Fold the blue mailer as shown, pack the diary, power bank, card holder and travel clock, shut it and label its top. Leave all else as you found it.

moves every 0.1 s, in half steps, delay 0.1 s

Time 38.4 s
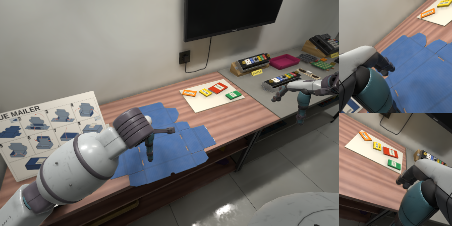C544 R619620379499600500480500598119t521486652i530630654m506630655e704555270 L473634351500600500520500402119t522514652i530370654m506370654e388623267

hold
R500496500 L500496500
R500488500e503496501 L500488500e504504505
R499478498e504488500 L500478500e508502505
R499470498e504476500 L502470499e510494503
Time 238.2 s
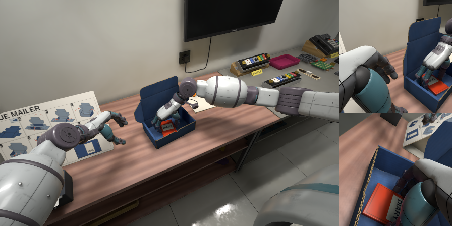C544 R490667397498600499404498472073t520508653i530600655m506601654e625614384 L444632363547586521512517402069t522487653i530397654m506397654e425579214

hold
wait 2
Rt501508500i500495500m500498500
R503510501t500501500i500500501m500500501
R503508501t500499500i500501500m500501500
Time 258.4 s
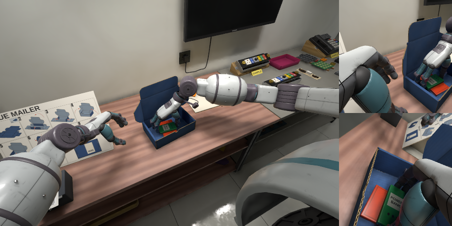C544 R490665397498600500404498471093t521502653i530614655m506615654e626615391 L444632363547586521512517402069t522487653i530397654m506397654e422573214

R500492500t500497500i500503500m500503500
R502462499t500495500i500505500m500505500
R506430500
R515414499m500502501
R526420495t500499500i500501500m500501501
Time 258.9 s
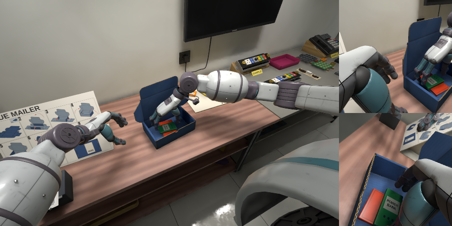C544 R491655397498600500404498471102t521497653i530619655m506620654e628610394 L444632363547586521512517402069t522487653i530397654m506397654e422573214

R541446491t500496500i500504500m500503501
R558472489m500503500e558486506
R578484485e580490502
R594482488e593490497
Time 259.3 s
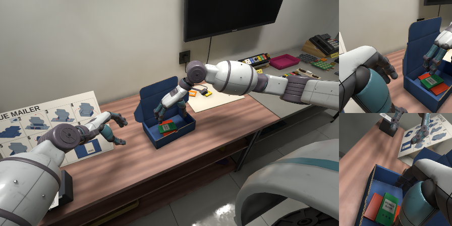C544 R499645395498600500404498471109t521493653i530623655m506622655e635608395 L444632363547585521512517402069t522487653i530397654m506397654e422573214

R600490509497504499500e597490491
R596494534497510499500e595486490
R594500550497512499500e591484487
R592502555500512500500e586482484
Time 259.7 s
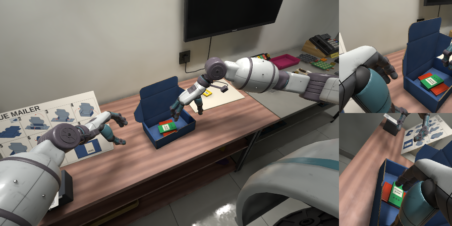C544 R519642397498600500403498475110t521493653i530623655m506623655e656605394 L444631363547585521512518402069t522487653i530397654m506397654e422573214

R590500558500510500500e584478483
R588502557499510498500e575478482
R567502564499514498500e553480488
R540504572500516500500
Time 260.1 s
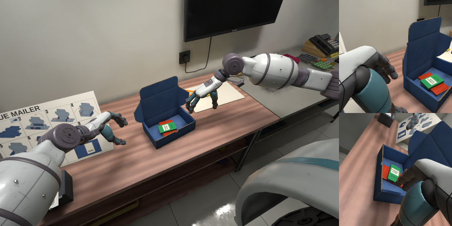C544 R539643409498600500402498483110t521493653i530623655m506623655e674601390 L444632363547585521512518402069t522487653i530397654m506397654e422573214

R504508584500518500500
R476512595499520498500
R461514600501522497500
R459512601502522499500
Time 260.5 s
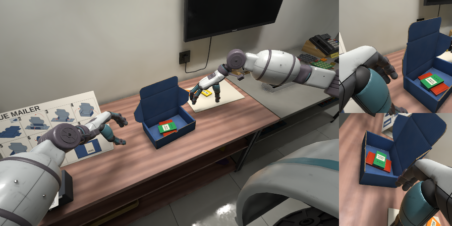C544 R540645430498600499400498498110t521493653i530623655m506623655e670600392 L444632363547586521512517402069t522487653i530397654m506397654e422573214

R460510598503522501500e439498521
R462512598503522501500e438496522
R460510598503522501500e431496520
R458514599502522499500e426496519
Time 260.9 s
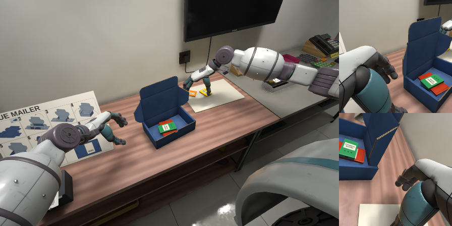C544 R533647449498600499401498512110t521493653i530623655m506623655e660600396 L444632363547586521512517402069t522487653i530397654m506397654e422573214

R459510601504522499500
R463516593504520499500
R479518570504514500500
R500524540503508501500
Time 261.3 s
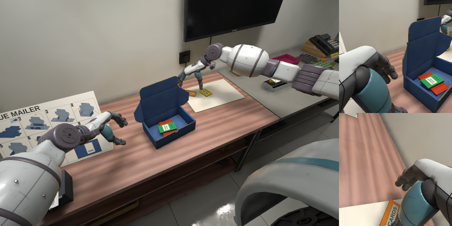C544 R525650470499600499404499527110t521493653i530623655m506623655e643599400 L444632363547586521512517402069t522487653i530397654m506397654e422573214

R506516517
R501504504
hold
R500500500502500499500
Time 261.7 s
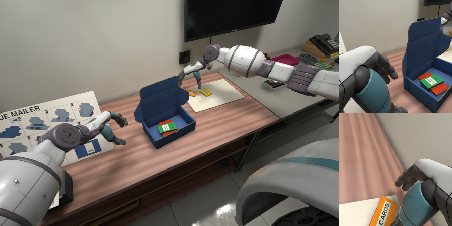C544 R526653475498600500405498531110t521493653i530623655m506623655e640599400 L444632363547586521512517402069t522487653i530397654m506397654e422573214

R500504500
R501512502
R501524504
R503534503
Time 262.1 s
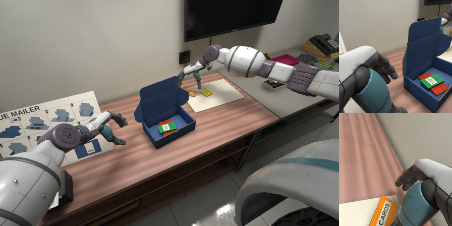C544 R526655475498600500405498531110t521493653i530623655m506623655e640600399 L444632363547586521512517402069t522487653i530397654m506397654e422573214

R503542503
R504546505
R501544504
R501534502
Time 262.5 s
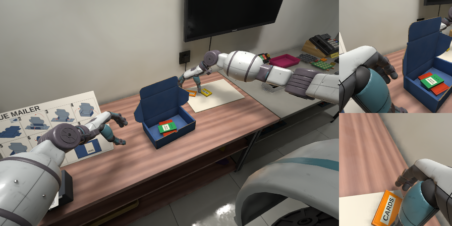C544 R526664476498600500405498531110t521493653i530623655m506623655e638604397 L444632363547586521512517402069t522487653i530397654m506397654e422573214

R500524500e497502497
R500512500
R502512499
hold
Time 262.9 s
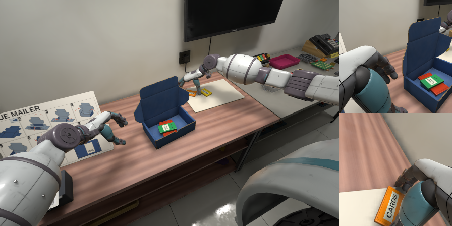C544 R526667476498600501405498531110t521492653i530623655m506623654e638604397 L444631363547586521512518402069t522487653i530397654m506397654e422573214

Rt501501500
Rt501502500i500498500m500498500
R502510499t500505500i500495500m500494500
R502508499t500506500
Rt500507501i500496500
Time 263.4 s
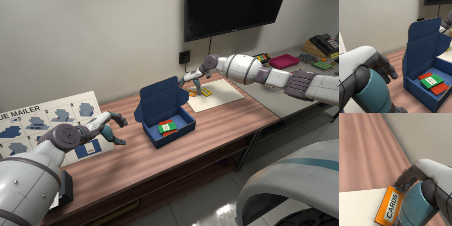C544 R526667476498600501405498531109t521492653i530621655m506623654e638604397 L444632363547586521512517402069t522487653i530397654m506397654e422573214

Rt500508501i500495500m500494501
Rt500508501m500494501
Ri500495500
Rt500507500i500495500m500495500
Rm500495500
R502506499t501507500i500495500m500495500
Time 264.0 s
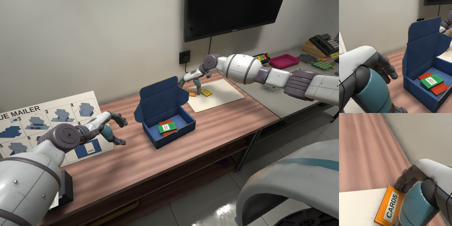C544 R526667476498600501405498531095t521498653i530611655m506615654e638604397 L444632363547586521512517402069t522487653i530397654m506397654e422573214

R500504500t501508501i500495500m500495501
R500502500t501508501i500495500m500495500
Rt500503501i500501500m500495500
R501504497m500495500
Rt500503500i500498500m499500500
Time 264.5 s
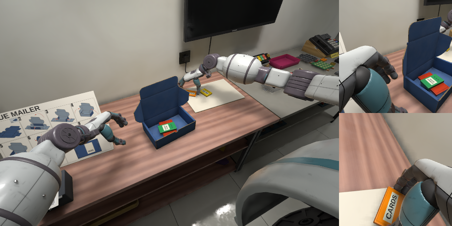C544 R526666476499600500405498531087t521502653i530610655m506609654e638604397 L444632363547586521512517402069t522487653i530397654m506397654e422573214

Rt501509500i500493500m500498500
Rt501515500i500491500m500496499
R500502500t501517500i500490500
Ri500490500m500494500
Rt501517500i500489500
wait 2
R500476500
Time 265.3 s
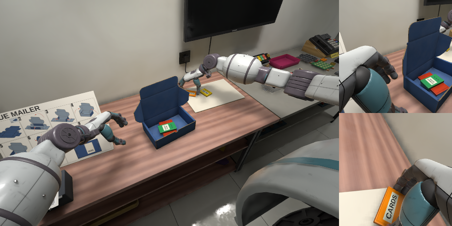C544 R526666476498600500405498531084t521504653i530608655m506609655e638604397 L444632363547586521512517402069t522487653i530397654m506397654e422573214

R501450497500498500500
R506434481500494500500
R512440457500490500500
R519454433500482500500
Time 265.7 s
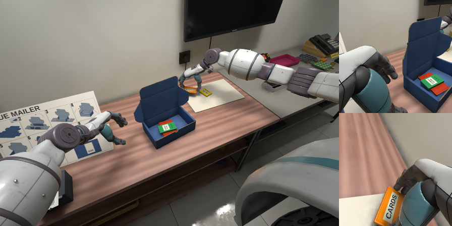C544 R527655472499600501404498527084t521504653i530608655m506609655e644601398 L444632363547585521512517402069t522487653i530397654m506397654e422573214

R524472412498476501500e566498492
R527482402498476501500
R526484400497476499500
R526482398497474499500
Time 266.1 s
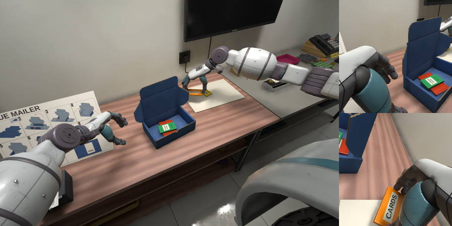C544 R532650455498600501401498512084t521504653i530608655m506609655e655601397 L444632363547585521512517402069t522487653i530397654m506397654e422573214

R526482400497474499500
R526484400496474500500e550496485
R526482400496474501500e546492487
R526482400498474501500
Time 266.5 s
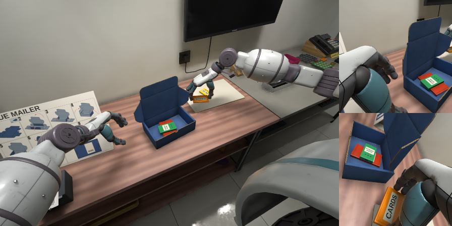C544 R538646433498600501400498493084t521504653i530608655m506609655e666601393 L444632363547585521512517402069t522487653i530397654m506397654e422573214

R521486402497476499500
R491488414497480499500
R457494426497486499500
R429500437497490499500
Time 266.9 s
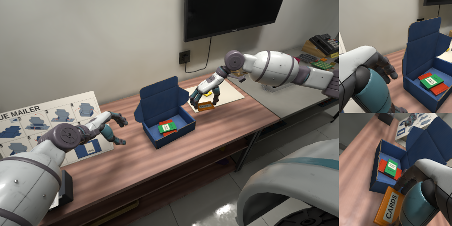C544 R539643414498600501403498478084t521504653i530608655m506609655e673601391 L444631363547586521512517402069t522487653i530397654m506397654e422573214

R414500443497494499500e427516517
R408500445498494501500e421514517
R410500449498494501500
R408504460
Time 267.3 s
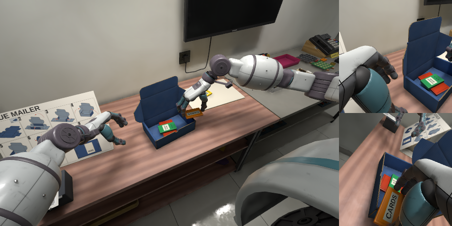C544 R519643400499600499404499472084t521504653i530608655m506609655e654605394 L444632363547586521512517402069t522487653i530397654m506397654e422573214

R405506474500498500500
R400510491
R401516499
R420542503
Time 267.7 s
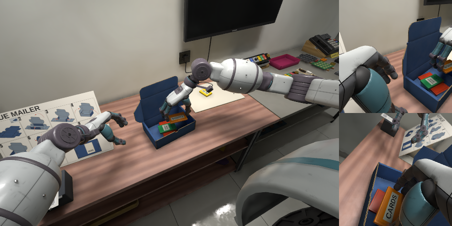C544 R498645397499600499404499471084t521504653i530608655m506609655e633608395 L444632363547586521512517402069t522487653i530397654m506397654e422573214

R443564502e450522487
R473570502e480522486
R493556503
R503538503
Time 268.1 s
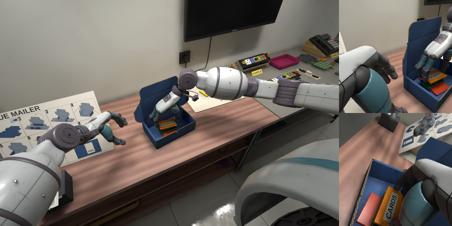C544 R489657397499600499404499471084t521504653i530608655m506609655e625611393 L444632363547586521512517402069t522487653i530397654m506397654e422573214

R502522499
R500514500
R500514500
hold
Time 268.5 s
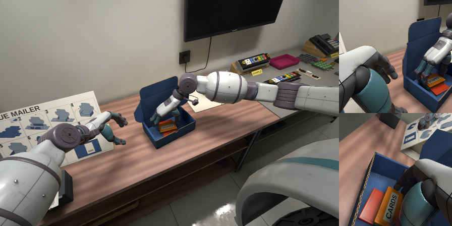C544 R489661397499600499404498471084t521504653i530608655m506609655e626613392 L444632363547586521512517402069t522487653i530397654m506397654e422573214

hold
R501508502500500500500
hold
Rt500512500i499492500m500496499
Rt500504500i500497500m500499500
R502506499t500499500i500501500m500501500
hold
R501504502i500501500m500501500
R501502502t500499500i500501500m500501500
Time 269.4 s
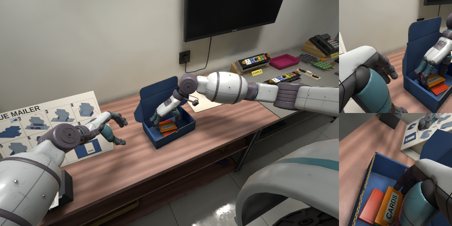C544 R490662397498600499404498471087t521502653i530610654m506610654e626614392 L444632363547586521512517402069t522487653i530397654m506397654e422573214

R503496501t500497500i500503500m500504500
R504470500t500494500i500508500m500508500
R506442500t500496500m500506500
R514428497t500499500i500504500
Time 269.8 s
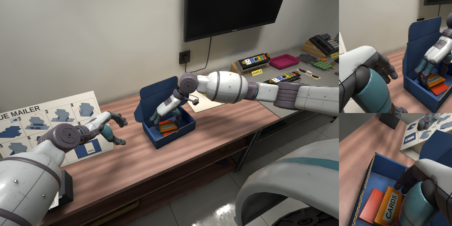C544 R490659397498600499404498471094t521499653i530613655m506614654e626613392 L444632363547586521512517402069t522487653i530397654m506397654e422573214

R526434495t500505501i500498500m500498500
R541456491t500506501m500499500
R556478489t500503500i500498500m500499500
R578486485t500503500i500498500m500499500e577492501
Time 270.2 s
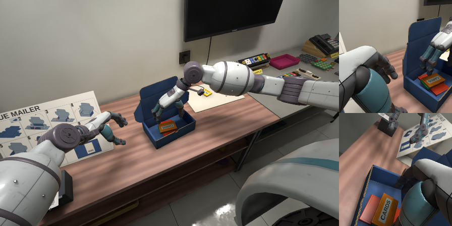C544 R497646396498600500404498471094t521501653i530615654m506616654e635608395 L444632363547585521512517402069t522487653i530397654m506397654e422573214

R594484488t500507501i500495501m500497500e594488499
R597488508500508500500t500499500i500499500m500498500e598488493
R595494530499516498500t500498500i500501500m500499500e596488489
R591498547497518499500e591484487
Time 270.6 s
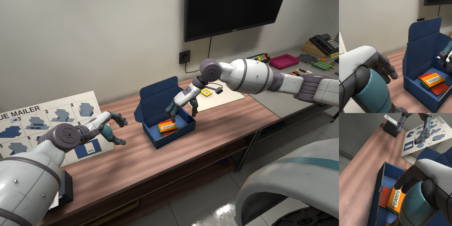C544 R514643395498600500404498474087t522506654i530612655m506614654e650607394 L444632363547585521512518402069t522487653i530397654m506397654e422573214

R589502554497520499500
R590502556500522500500
R588500557500522500500
R578502560499524498500
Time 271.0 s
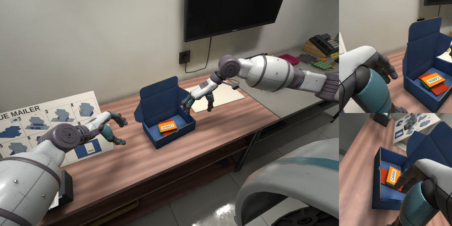C544 R536643407498600500400498491092t521502653i530614655m506614654e675602389 L444632363547585521512518402069t522487653i530397654m506397654e422573214

R565502570499526498500
R540510583500532500500
R518512598500538500500e505492502
R509514603502542499500
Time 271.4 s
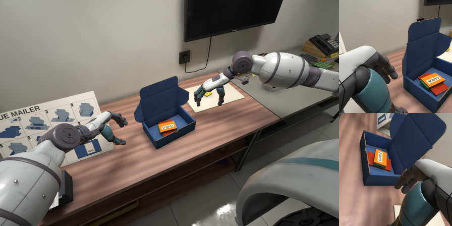C544 R547644424498600500401498513092t521502653i530614655m506614654e681600387 L444632363547586521512518402069t522487653i530397654m506397654e422573214

R507510604502542499500
R507512604502542499500
R507512604502542499500
R507512604502542499500
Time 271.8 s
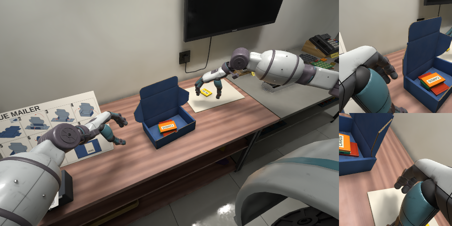C544 R549647446498600499409499542092t521502653i530614655m506614654e677601389 L444632363547586521512517402069t522487653i530397654m506397654e422573214

R507512604504542500500
R507512604504542500500
R507514598504538499500e459502516
R511518573504526499500e472500511
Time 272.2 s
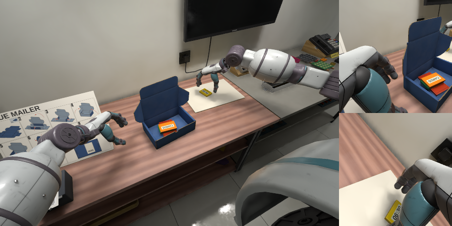C544 R551649468498600500427499568092t521502653i530614655m506614654e668602392 L444632363547586521512517402069t522487653i530397654m506397654e422573214

R514524542502514499500e490504502
R511516517
R504506505
hold
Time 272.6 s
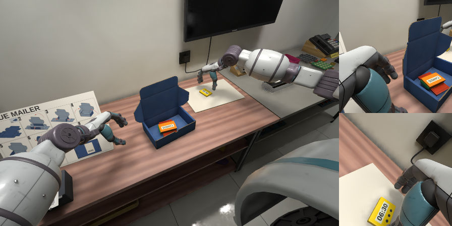C544 R554653477499600500433499575092t521502653i530614655m506614654e667602392 L444632363547586521512517402069t522487653i530397654m506397654e422573214

hold
R499512498502502499500
R499524498502506499500t500501500i500499500
R499536496500508500500t500503500i500498500m500499500
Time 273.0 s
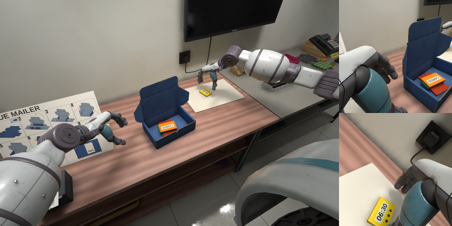C544 R554655477499600501434499575092t521502653i530614655m506614654e667604392 L444632363547586521512517402069t522487653i530397654m506397654e422573214

R499542496501508502500t500501500i500499500
R499546496500508500500
R499544498t500499500
R500536500500502500500
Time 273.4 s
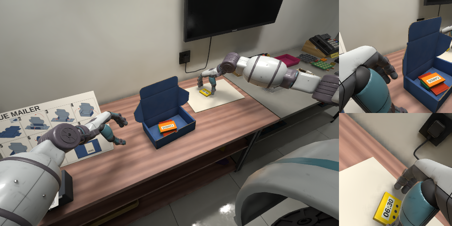C544 R554662476499600501438498579089t521503653i530613655m506613654e666607390 L444632363547586521512517402069t522487653i530397654m506397654e422573214

R500524500
R500512500
Rm500501500
hold
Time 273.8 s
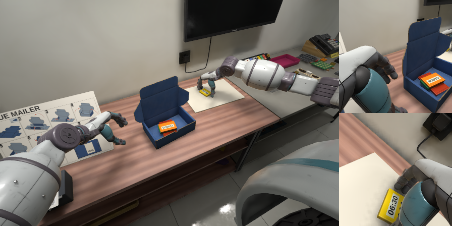C544 R553667476499600501439499579091t521502653i530613655m506613654e665609389 L444632363547586521512518402069t522487653i530397654m506397654e422573214

hold
R502510499t501502500i500498500m500498500
R502508499t500505500i500495500m500495500
hold
Rt500505500i500495500m500495500
Rt500506500i500495500m500495500
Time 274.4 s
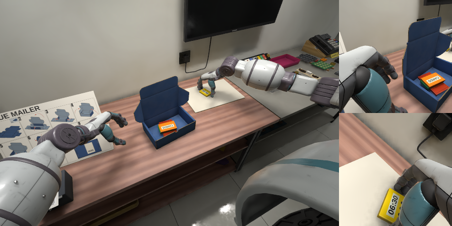C544 R553667476499600501439499579086t521503653i530609655m506610654e665609389 L444632363547586521512517402069t522487653i530397654m506397654e422573214

R501506502i500495500m500495500
Rt501506500i500495500m500495500
Rt501507500i500495500m500495500
R500504500i500495500m500495500
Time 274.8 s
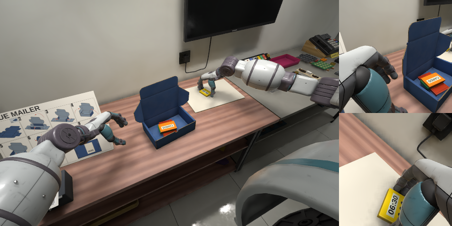C544 R553667476499600501439499579079t521505653i530605655m506605654e665609389 L444632363547586521512517402069t522487653i530397654m506397654e422573214

R500502500t500507500i500495500m500495500
Rt500507500i500495500m500495500
Rt500507500i500495500m500495500
Rt500503500i500499500m499500500
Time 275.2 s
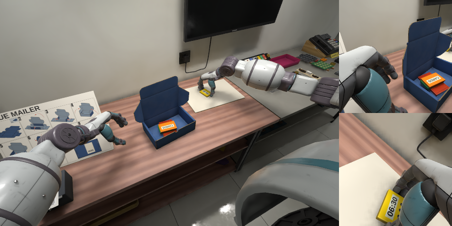C544 R553666476499600501439499579069t521510653i530599655m506599654e665609389 L444632363547586521512517402069t522487653i530397654m506397654e422573214

Rt500508501i500497500m500499500
Rt501513500i500494499m500498499
R501500502t501517499i500491499m500495499
Rt501516499
Rt501517499i500490499m500494499
R500500500
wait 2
R500474500
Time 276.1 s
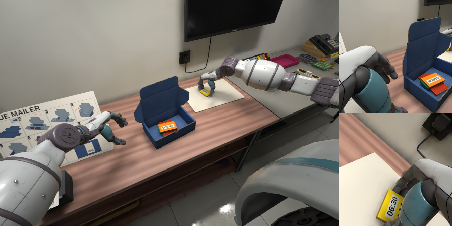C544 R553666476499600501439499579067t521512653i530598654m506599654e665609389 L444632363547586521512517402069t522487653i530397654m506397654e422573214

R500446496500498500500e512476508
R495432476500488500500e523468509
R492440450500476500500
R485458422500460500500
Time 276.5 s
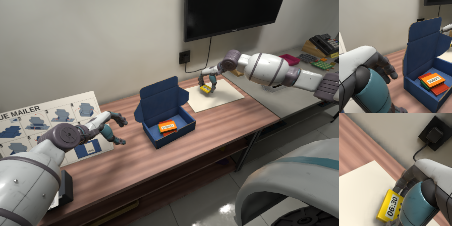C544 R553656472499600501434498575067t521512653i530598654m506599654e668605391 L444632363547586521512517402069t522487653i530397654m506397654e422573214

R483470404498450501500
R481482394497446499500
R481482394497444499500
R481482394498444501500
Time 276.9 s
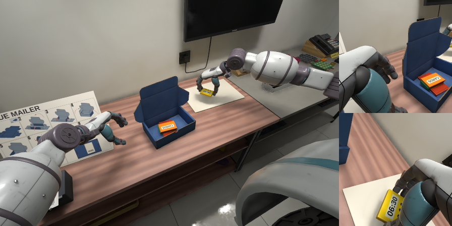C544 R549649449499600502410498543067t521512653i530598654m506599654e676601389 L444632363547585521512517402069t522487653i530397654m506397654e422573214

R480482392496444501500
R480482392496446500500e505490502
R479482395496446500500e496490506
R474482397497448499500
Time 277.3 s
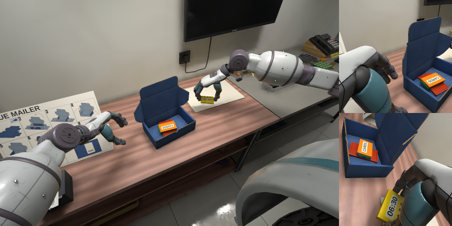C544 R546645429498600501400498509067t521512653i530598654m506599654e678600389 L444632363547586521512517402069t522487653i530397654m506397654e422573214

R463486403497454499500
R439492418497468499500t500516499
R415498434496482500500
R403500443497488499500
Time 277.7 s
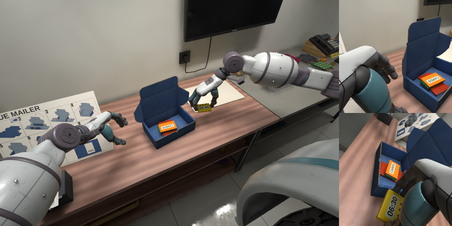C544 R536643410498600501402499480067t521512653i530598654m506599654e672601391 L444632363547586521512517402069t522487653i530397654m506397654e422573214

R404500444498488501500e413516518
R404502449498490501500e412512516
R403504458500492500500
R399506476
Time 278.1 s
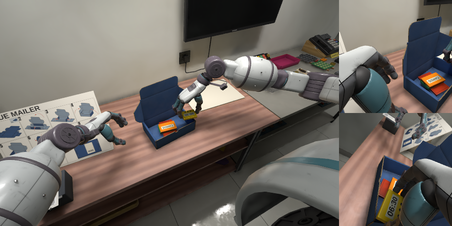C544 R515643399499600499404499472067t521512653i530598654m506599654e653605395 L444632363547586521512517402069t522487653i530397654m506397654e422573214

R395512495
R403532503
R420550505
R455556504
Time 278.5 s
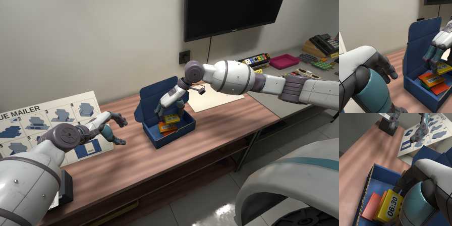C544 R493648397500600499404499471067t521512653i530598654m506599654e631608395 L444632363547586521512517402069t522487653i530397654m506397654e422573214

R485552501
R503538501
R504524500e507506497
R501514502501500502500
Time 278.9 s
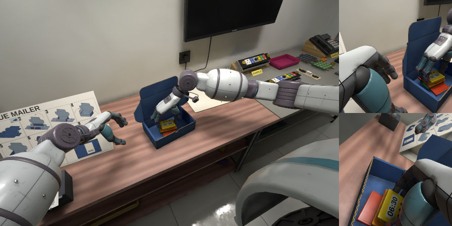C544 R490658397499600499404499471067t521512653i530598654m506599654e626612393 L444632363547586521512517402069t522487653i530397654m506397654e422573214

R501512502
hold
R502504499
hold
R500504500
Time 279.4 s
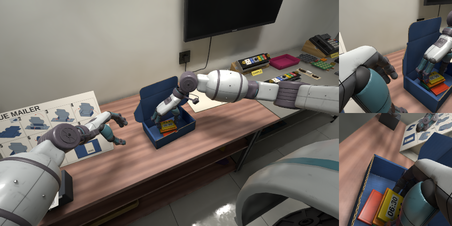C544 R490659397498600499404498471066t521512653i530598654m506599654e626612392 L444632363547586521512517402069t522487653i530397654m506397654e422573214

Rt500512500i500493500m501496500 Lt500498500i500502500m500502500
Rt500504500i500498500m500499500 Lt500494500i500505500m500505500
Rt500499500i500501500m500501500 Li500505500
R500502500 Li500505500m500505500
Rt500499500i500501500m500501500 Lt500496500i500505500m500505500
R500500500i500501500m500501500 Lt500498500i500502500m500501500
